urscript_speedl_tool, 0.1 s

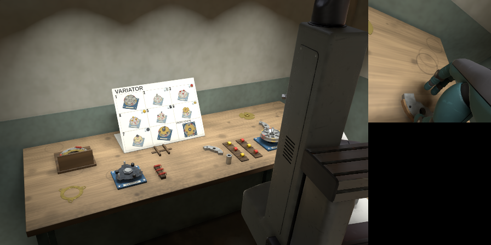R 588 765 1571, -1 100 0, 18 0 98, 43, tips 15 18 122, 24 76 123, 6 77 123, -9 32 78, -18 32 70. Base. Camera 1674, 1 46 89, 100 -2 0

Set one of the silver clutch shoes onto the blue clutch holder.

speedl(in_tool([0.000, 0.000, 0.000, 0.00, 0.00, 0.00]), a=5)
rq_move(137)
set_thumb([0.000, 0.000, 0.000])
set_index([0.000, 0.000, 0.000])
set_middle([0.000, 0.000, 0.000])
set_ring([0.000, 0.000, 0.000])
set_little([0.000, 0.000, 0.000])
set_base([0.005, -0.077, 0.00])
